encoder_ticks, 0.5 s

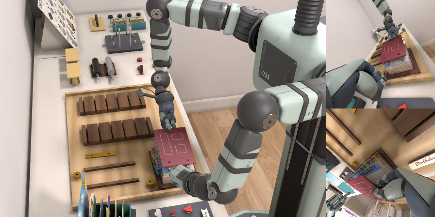R joints 104 39 -16 109 -56 -19 72, 361 -208 112, 27 96 4, -8 6 -99, 0, tips 12 31 105, 20 42 106, 5 45 105, -8 37 47. L joints 105 0 -2 93 -56 -6 -60, 427 14 102, -21 -32 -93, -30 92 -25, 0, tips 18 -37 68, 14 -40 105, 5 -36 63, -8 -34 56. Torso joints 814. Base. Camera 905 812 1087, -36 -71 -60, -89 45 1
3231,2487,1862,3289,1406,1830,2862,0,12,31,105,20,42,106,5,45,105,-8,37,47,3238,2051,2030,3109,1413,1979,1364,0,18,-37,68,14,-40,105,5,-36,63,-8,-34,56,814,0,0,2048

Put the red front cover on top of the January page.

3221,2470,1872,3283,1436,1846,2899,0,14,41,101,19,38,104,5,41,103,-8,37,47,3238,2051,2029,3110,1412,1979,1364,0,19,-37,68,14,-41,105,5,-36,63,-8,-34,56,814,0,0,2048
